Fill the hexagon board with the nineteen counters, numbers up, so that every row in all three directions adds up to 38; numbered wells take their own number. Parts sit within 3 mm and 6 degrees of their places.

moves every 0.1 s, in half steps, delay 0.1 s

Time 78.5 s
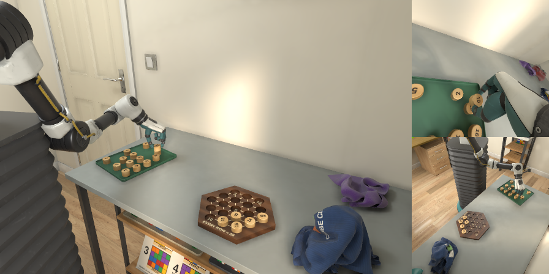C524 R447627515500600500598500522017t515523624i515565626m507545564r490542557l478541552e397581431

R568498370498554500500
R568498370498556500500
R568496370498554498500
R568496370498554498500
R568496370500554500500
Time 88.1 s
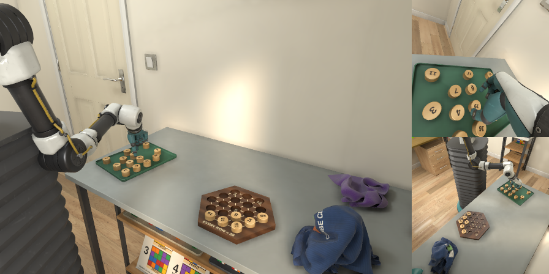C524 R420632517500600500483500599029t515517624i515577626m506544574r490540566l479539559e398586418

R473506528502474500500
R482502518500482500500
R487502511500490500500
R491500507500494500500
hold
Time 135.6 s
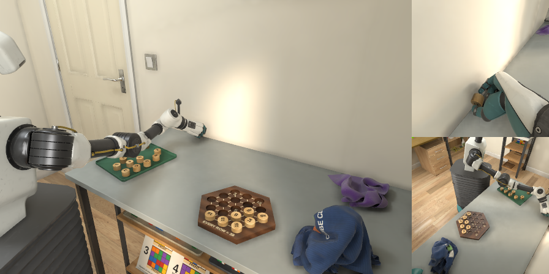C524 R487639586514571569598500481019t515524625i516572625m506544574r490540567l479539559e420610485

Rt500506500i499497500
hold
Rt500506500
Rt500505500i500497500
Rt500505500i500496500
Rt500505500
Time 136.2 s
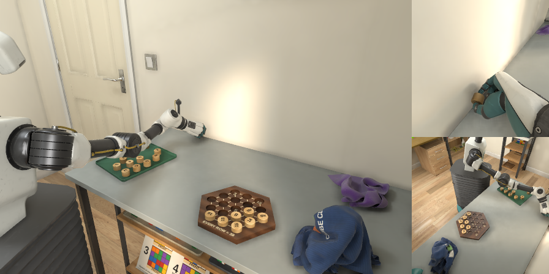C524 R487639586514571569598500481010t515531625i515568625m506544574r490540567l479539559e420610485

Rt500505500i500496500
Rt500504498r500500499
Rt501508497i502492498m500500498r500500497l500501498
Rt501512496i502487496m500500497l501500497
Rt501512496i502486496m500500497r500500497
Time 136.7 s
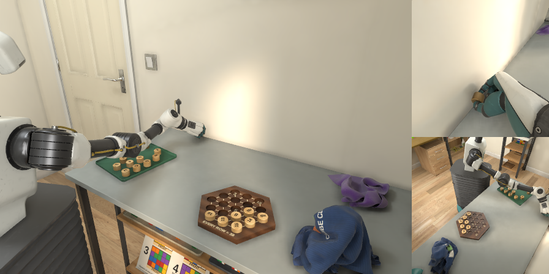C524 R487639586514571569598500481007t515534624i515567626m506544574r490540566l479539559e420610485

Rm500500497r500500497l501501497
Rt501513496m500500497r500500497l501501498
Rm500500497r500500497l500500498
Rm500500497r500500497l500500498
hold
R497494494m500500497r500501497l500501498
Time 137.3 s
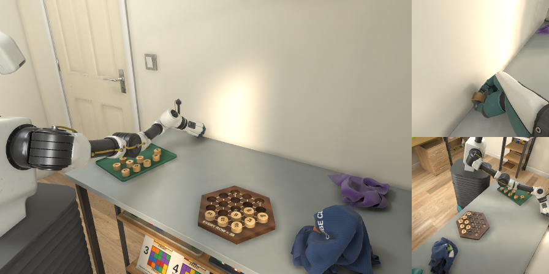C524 R487639586514571569598500481006t515534624i515566625m506544567r490540559l479540553e420610485

R497490492
R495480488m500500497l500501498
R494470481
R490456475m500501498r500501499l500501499
R489442471
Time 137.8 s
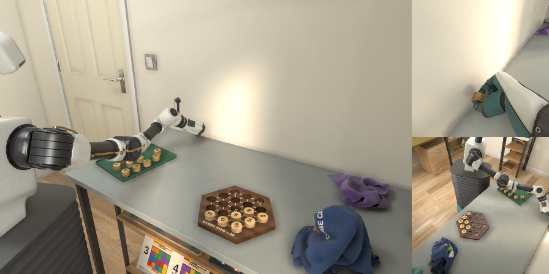C524 R487636584514571569598500481006t515534624i515566625m507544564r490541557l478541551e419613484

R489420469
R487398465r499501499
R486386459
R482384452498500502500
R480392450
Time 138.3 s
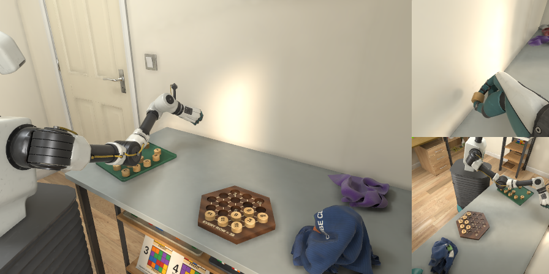C524 R484615576514571569598500481006t515534624i515566625m507545563r490542556l478542551e419617482

R478404450496500502500
R480422454
R482436458
R485452466498500500500
R488464475
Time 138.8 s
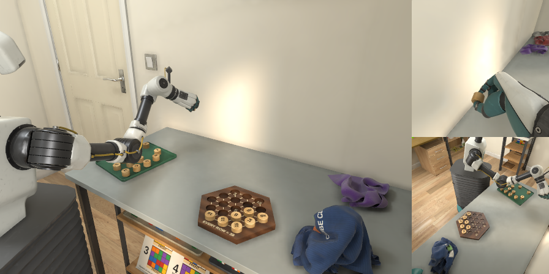C524 R480596564513572568598500481006t515534624i515566625m507545563r490542556l478542551e420615483

R491476483498500500500
R493484489
R494490495498500500500
R496492498
hold
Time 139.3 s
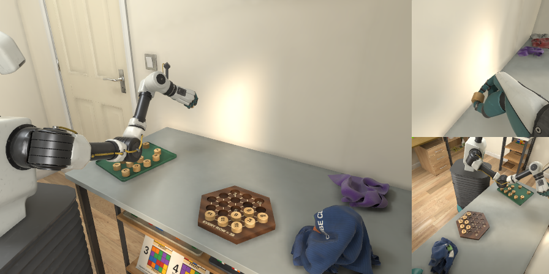C524 R479592562513573567598500481006t515534624i515566625m507545563r490542556l478542551e420614483

hold
hold
hold
R498496500t503512496r500501500
hold
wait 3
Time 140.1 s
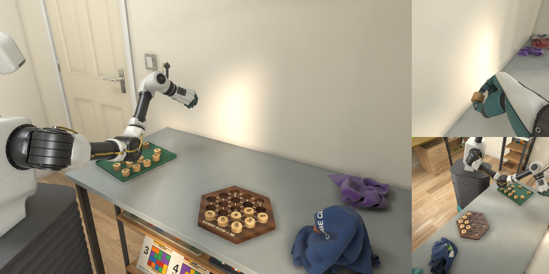C524 R479592562513573567598500481006t516534624i515566625m507545563r490543556l478542551e420613484

R498498500t500512496i502487496
Re500496496
Re501492492
Re499488490
Re499488488
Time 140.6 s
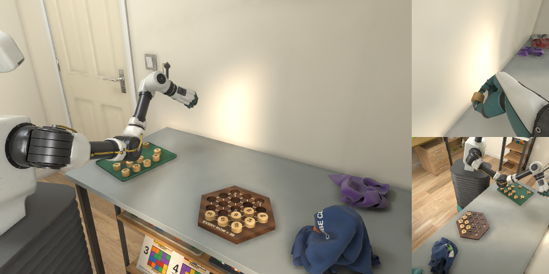C524 R479592562513573567598500481006t516534624i515565625m507545563r490543556l478542551e420612483

R496500498e497488486
Re497484486
R498500498e497482484
Re498478482
Re498476480
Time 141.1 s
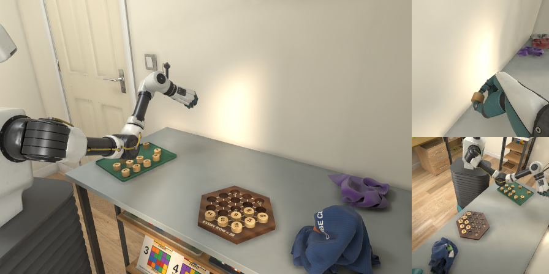C524 R479593562513573567598500481006t516534624i515565625m507545563r490543556l478542551e419608479

Re496472480
Re496472480
Re496468480
Re496468480
Re496466480
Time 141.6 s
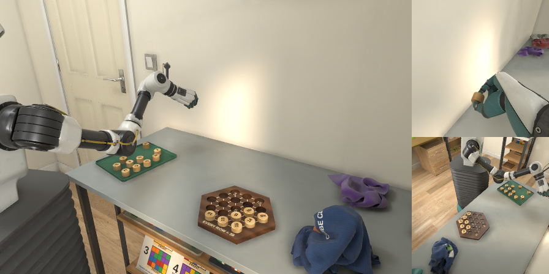C524 R479593562513573567598500481006t516534624i515565625m507545563r490543556l478542551e418603475

Re496464480
Re496462480
Re496460482
Re496460482
Re495460484
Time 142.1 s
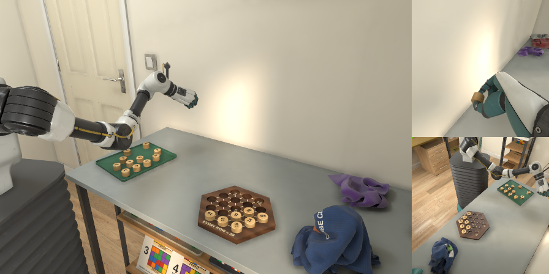C524 R479593562513573567598500481006t516534624i515565625m507545563r490543556l478542551e416595470

Re495460484
Re497458486
Re497456486
R496496498e497456488
Re497456488
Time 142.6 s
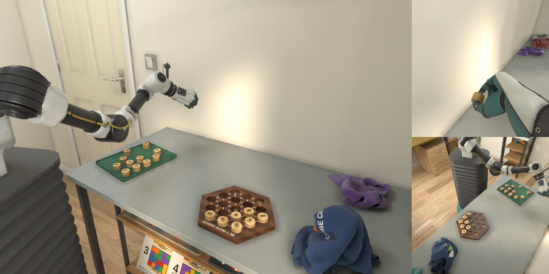C524 R479593562513573567598500481006t516534624i515565625m507545563r490543556l478542551e415585466

Re497456490
Re499454492
Re499454492
Re499452492
R498494498e499450494
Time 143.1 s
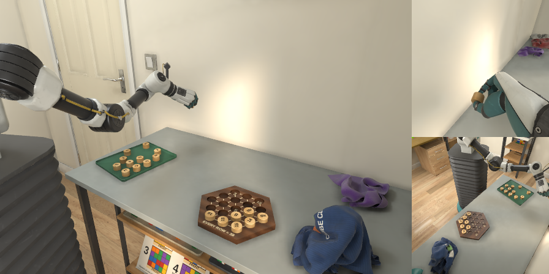C524 R479593562513573567598500481006t516534624i515565625m507545563r490543556l478542551e414575463

Re500450496
Re500450496
Re500450498
Re500456500
R496496498e502462500
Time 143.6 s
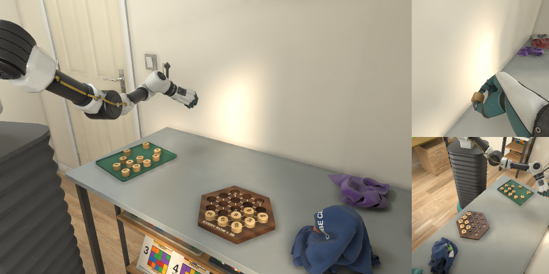C524 R479592562513573567598500481006t516534624i515565625m507545563r490543556l478542551e414561462

Re502468502
Re502472502
Re502476502
R498494498
Re502484502
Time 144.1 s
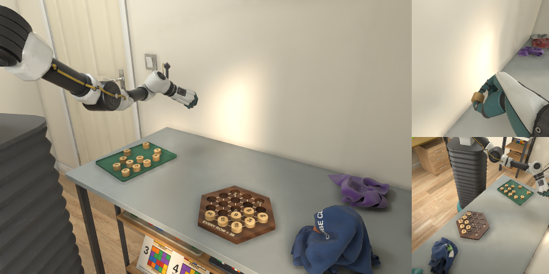C524 R479593562513573567598500481006t516534624i515565625m507545563r490543556l478542551e413556462

hold
hold
hold
hold
hold
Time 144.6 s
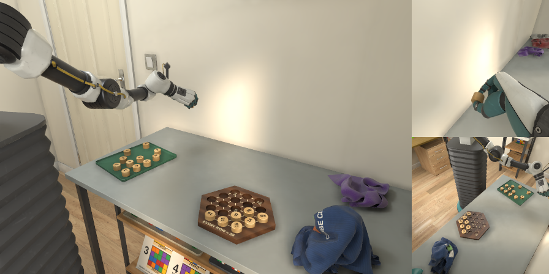C524 R479593562513573567598500481006t516534624i515565625m507545563r490543556l478542551e414554462

R497496492500498500500
R497500484498496502500
R499508470494492501500
R500512456490486501500t500512496
R502524436484478501500
R503532418480470502500
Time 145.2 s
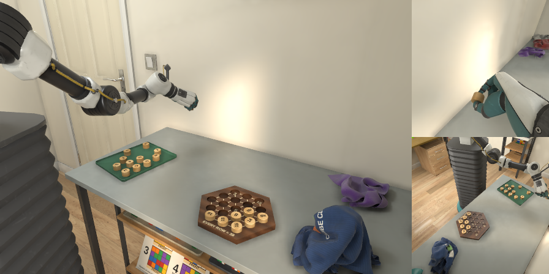C524 R479595556508577564599500488007t515533624i515565625m507545563r490543556l478542551e415563454

R503540402474464500500
R504542392472458499500
R504542388470454497500
R504540392470452495500
R503534398473450491500
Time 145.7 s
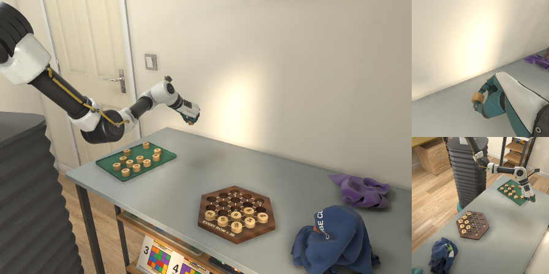C524 R480605533492588548599500516007t515533624i515565625m507545563r490543556l478542551e422574435

R505528406475450490500
R504522414477450490500
R503518420477450488500
R503516424479450486500
R505518426481448486500
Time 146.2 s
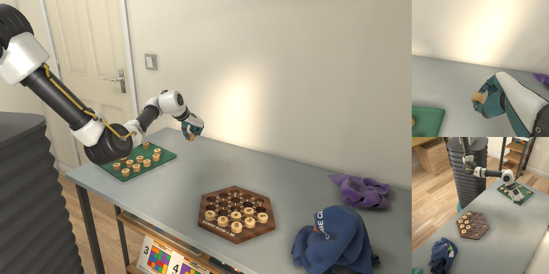C524 R481613510486596523584500555007t515533624i515565625m507545563r490543556l478542551e433576412

R505526424483448484500
R505534424485450485500
R503546426487456485500
R502552432489464485500
R501554444493474489500
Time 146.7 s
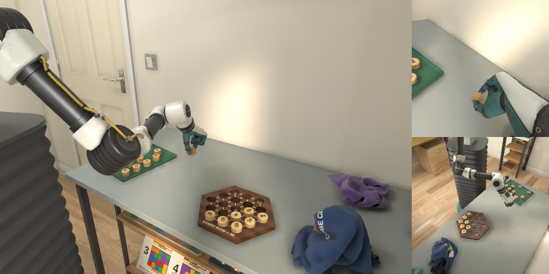C524 R483623490494600504552500586007t515533624i515565625m507545563r490543556l478542551e443570391

R500550458495484491500
R499544472497490494500
R498536482
R499528490
R499520494
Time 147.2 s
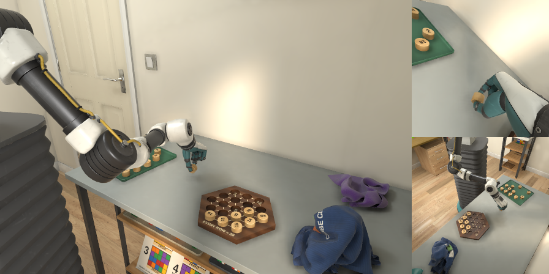C524 R484634481500600500542500591007t515533624i515565625m507545563r490543556l478542551e442571387

R498516498
R498510500
R498506500
R498504500
hold
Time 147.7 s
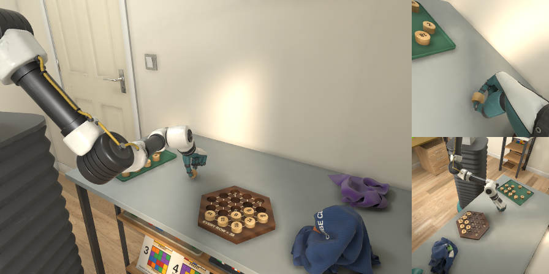C524 R484638480500600500542500591007t515533624i515565625m507545563r490543556l478542551e440572388

hold
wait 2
Rt502513497
R498498502
hold
hold
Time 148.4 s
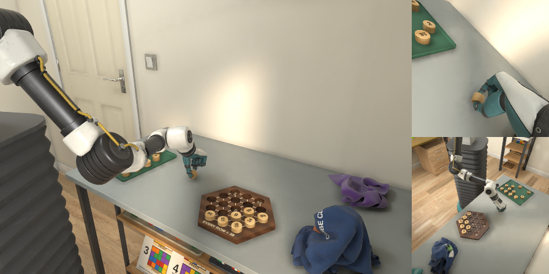C524 R484639480500600500542500591007t515533625i515565625m507545563r490543556l478542551e439572388

hold
R498498500
R498500500
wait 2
Rt501507498i501494498
R498500500500502500500t500499500i500499500
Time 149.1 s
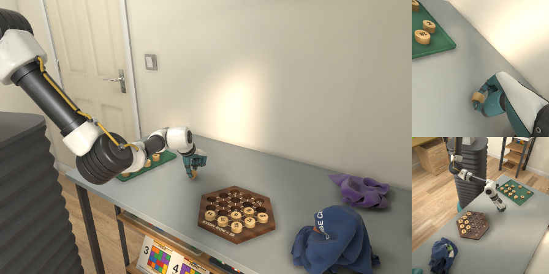C524 R484639481500600500542500591007t515533625i515565625m507545563r490543556l478542551e439573388

Rt500498500i500502500
R498496502500504500500t500496500i500504500
R500490502500504500500t500486500i500511500m500499503r500499502l500499501
R498484502500506500500t500481499i500516500m500499506r500498504l501497503
R498474500500508500500t500486499i500509500r500499503l501498505
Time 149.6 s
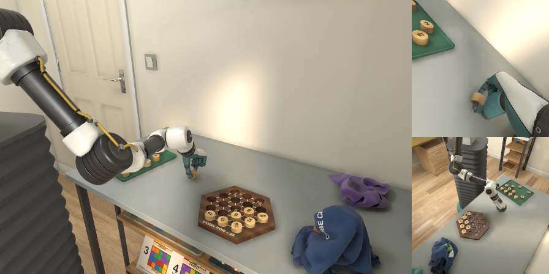C524 R484639481499600500544500590019t515525625i515573625m507544565r490542557l478541551e439573388

R498464500502512502500m500500506r500499506
R500452500504520504500t500499500m500500505l500500502
R500446498505528509500m500500504r500499505l500501503
R498450496509538513500m500500503r500500502
R498458496513544515500r500500502l500500503
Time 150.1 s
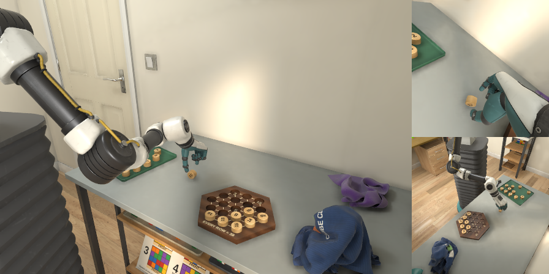C524 R484629480496600503558500581032t515514624i515580625m507544573r490540564l478540557e442570385

R499480494516548518500
R499498494520548518500
R497518492522548518500
R497528490523546514500
R497532490525546512500
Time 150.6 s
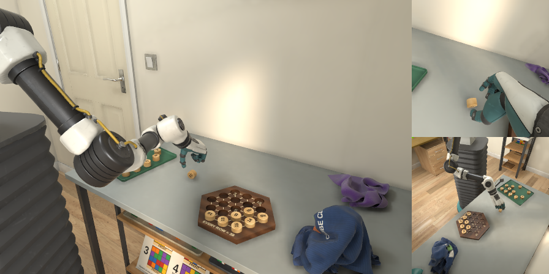C524 R483628479486596522585500553032t515514624i515580625m507544574r490540566l478539559e442569380

R495534489525548510500
R493528491527548509500
R493524491526548506500
R493516491526548504500
R493512491526548502500
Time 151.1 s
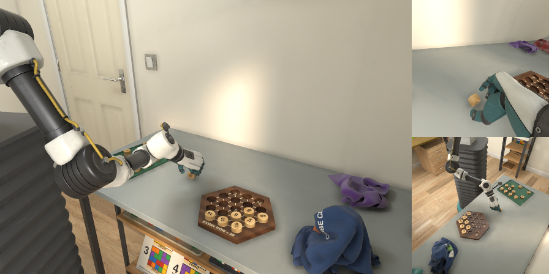C524 R483635478493588546599500516032t515514624i515580625m507544574r490540566l478539559e432575378

R493508491526548500500
R493504493524548498500
R492500495522546498500
R492496497518540496500
R494496497514534495500
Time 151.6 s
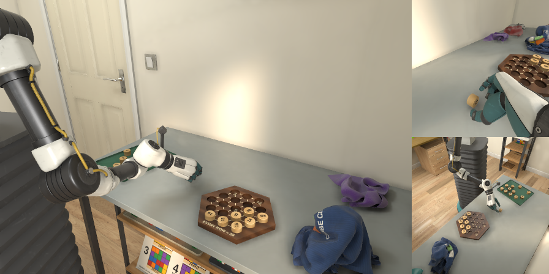C524 R482636476515577562597500477032t515514624i515580625m507544574r490540566l478539559e421581380

R494496497512526495500
R494498499508518497500
R496496500506514499500
R498496500504508498500
R498498500502504498500
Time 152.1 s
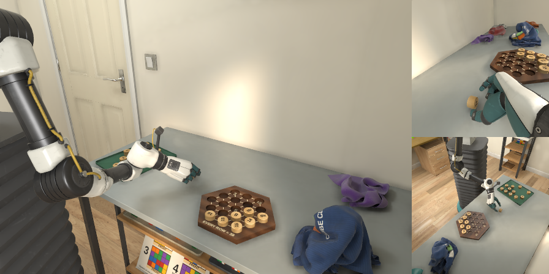C524 R482635476529571564591500459032t515514624i515580625m507544574r490540566l478539559e416584384

hold
hold
hold
R499502508500502500500t500503500i500498500l501500500
R501510514500504500500t500507500i500493500m500500498r500500499l501500499
R502514518500506500500t500502500i500498500m499500500r500499500l501500500
